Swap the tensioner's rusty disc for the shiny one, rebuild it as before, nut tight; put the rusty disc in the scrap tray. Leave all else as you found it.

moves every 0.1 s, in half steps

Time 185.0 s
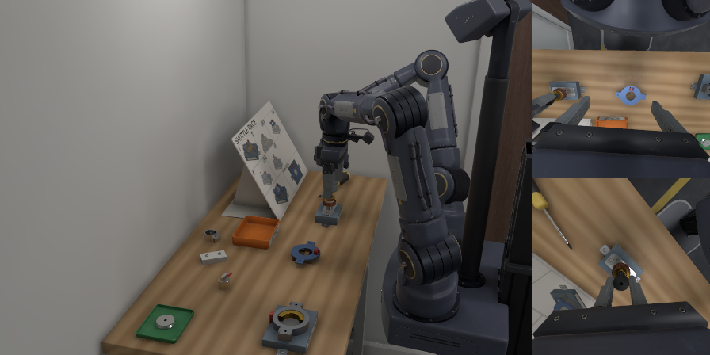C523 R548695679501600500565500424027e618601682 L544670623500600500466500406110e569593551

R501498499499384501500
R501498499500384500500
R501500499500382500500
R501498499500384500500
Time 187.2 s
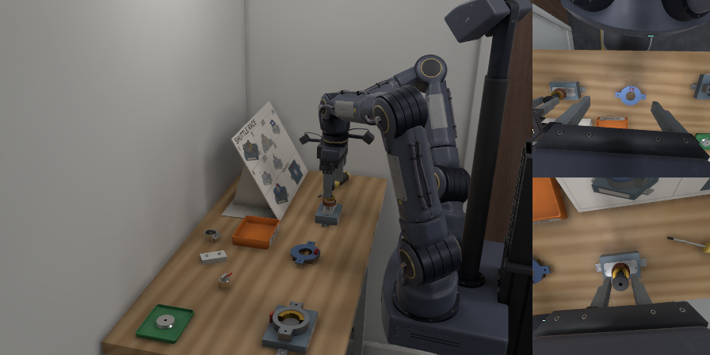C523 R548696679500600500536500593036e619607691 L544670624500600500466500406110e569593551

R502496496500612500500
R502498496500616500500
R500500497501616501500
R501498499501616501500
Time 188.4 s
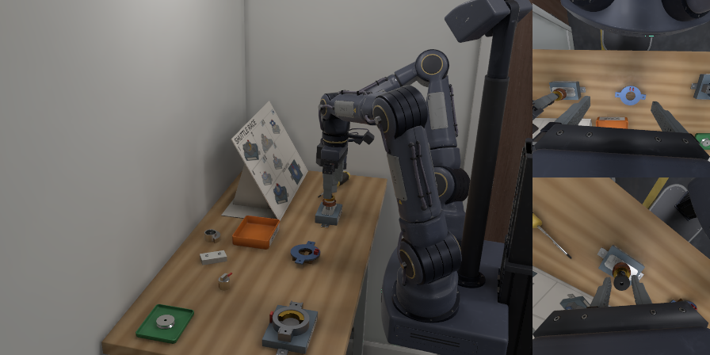C523 R548695679500600500529500404036e618601681 L544670623500600500466500406110e569593551

R501500499500618500500
R501500499500616500500
R500498497500616500500
R500498497500614500500
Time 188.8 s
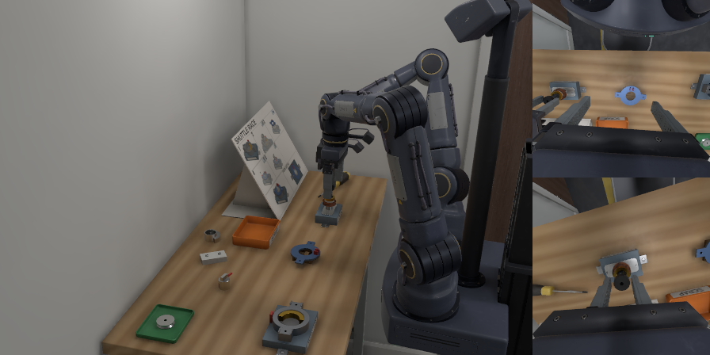C523 R548696679500600500449500414036e617599678 L544670623500600500466500406110e569593551

R501498499500616500500
R501498499500616500500
R501498499500616500500e497498497
R501498499500614500500
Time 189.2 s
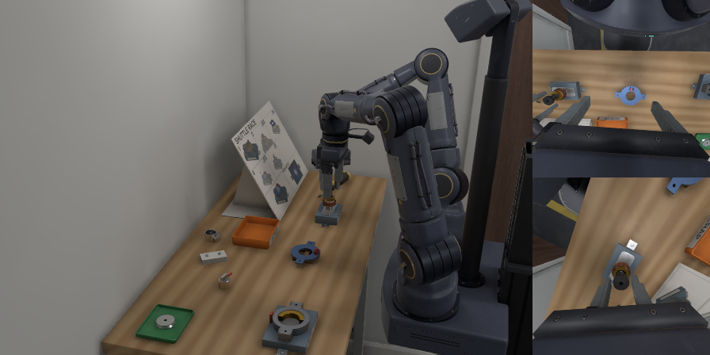C523 R548695679500600500402500480036e616599677 L544670623500600500466500406110e569593551

R503498497500614500500
R502498496500616500500
R500498497500618500500
R501498499500618500500
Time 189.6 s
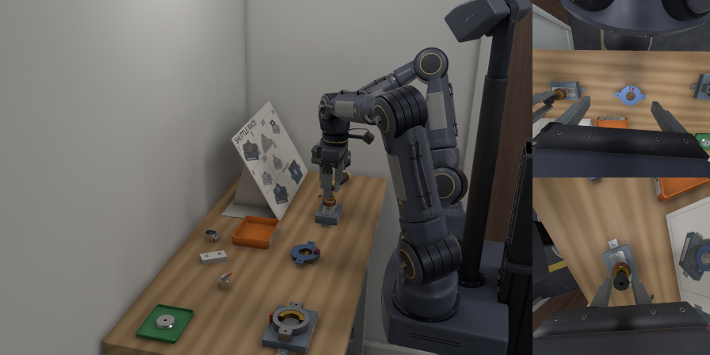C523 R548695679500600500419500559036e616598675 L544670623500600500466500406110e569593551

R501498499501614499500
R501500499501610499500
R500500497501572501500
hold
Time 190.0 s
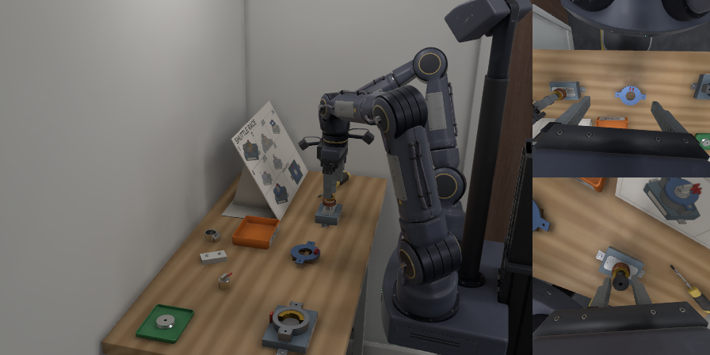C523 R548696679500600500477500597036e615597673 L544670623500600500466500406110e569593551

R501498499500504500500
R503498500500500500482
R501498499
hold
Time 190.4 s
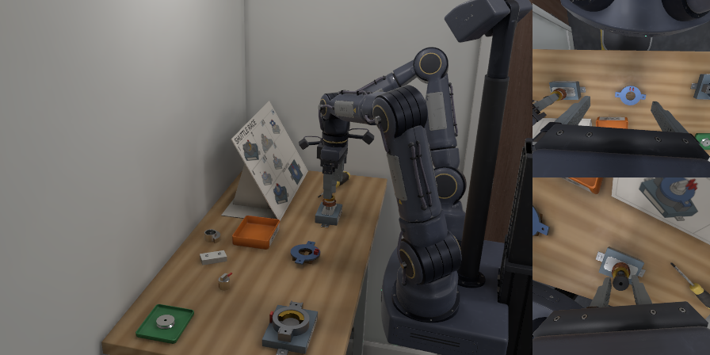C523 R548695679500600500479500598036e615597673 L544670623500600500466500406110e569593551

hold
hold
hold
R501498499500492500500
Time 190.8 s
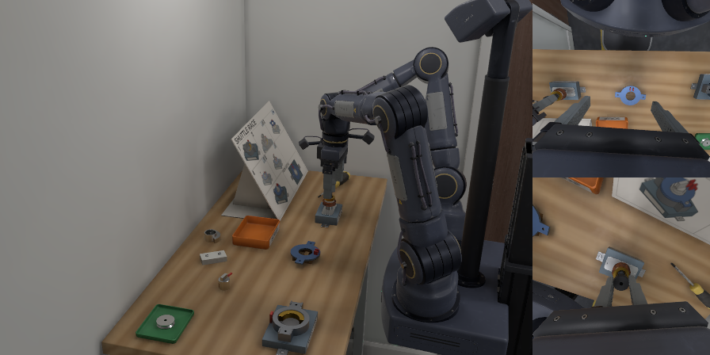C523 R548695679500600500479500598026e615597673 L544670623500600500466500406110e569593551

R501498499500454500500
R501498499500412500500
R501498499500390500500e502506514
R501498499500386500500
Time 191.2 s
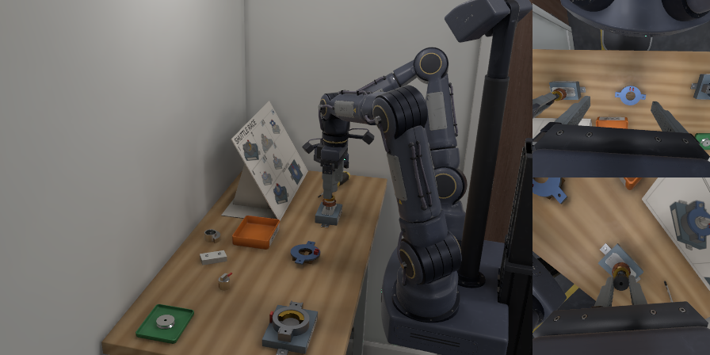C523 R548695679500600500433500575026e616598675 L544670623500600500466500406110e569593551

R501498499500384500500
R501498499500384500500
R501498499500384500500
R501498499500384500500
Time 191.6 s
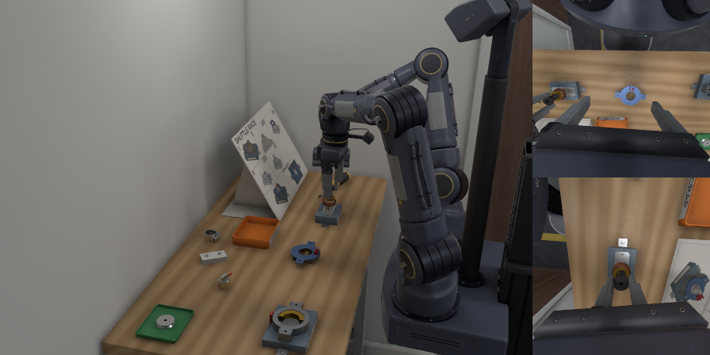C523 R548695679500600500400500501026e616598676 L544670623500600500466500406110e569593551

R501498499500384500500
R501498499500384500500
R501498499500382500500
R501498499500382500500
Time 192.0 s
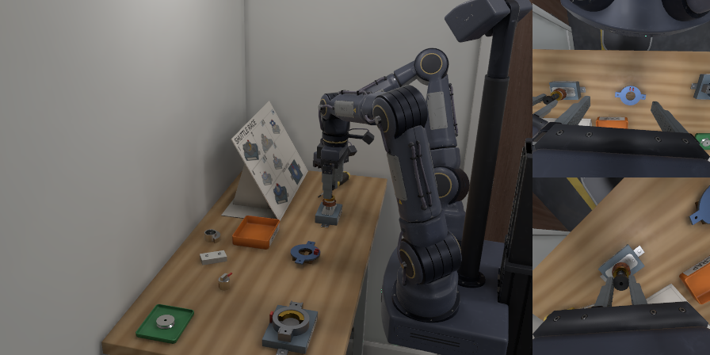C523 R548695679500600500432500427026e617599678 L544670623500600500466500406110e569593551

R501498499500382500500e503508516
R501498499500384500500
R501498499500384500500
R501498499500382500500
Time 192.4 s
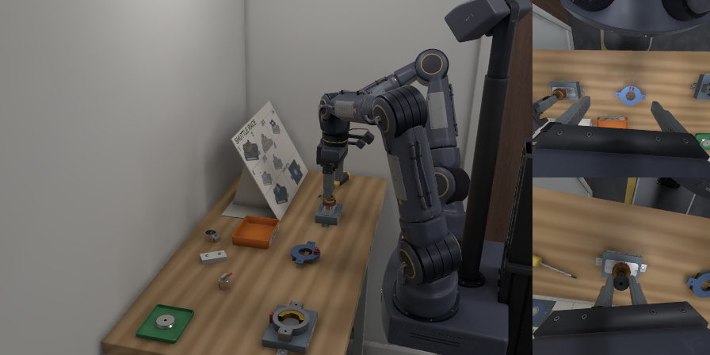C523 R548695679500600500507500400026e618600681 L544670623500600500466500406110e569593551

R501498499500382500500
R501498499500384500500
R501498499500384500500
R501498499500382500500
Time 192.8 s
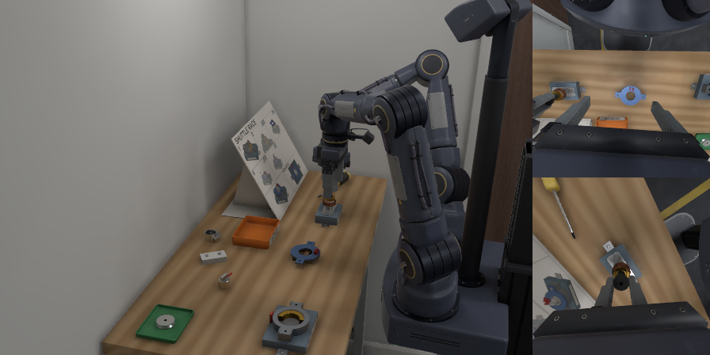C523 R548695679500600500579500438026e618601682 L544670623500600500466500406110e569593551

R501498499500382500500e502512520
R501498499500382500500
R501498499500384500500
R501498499500382500500
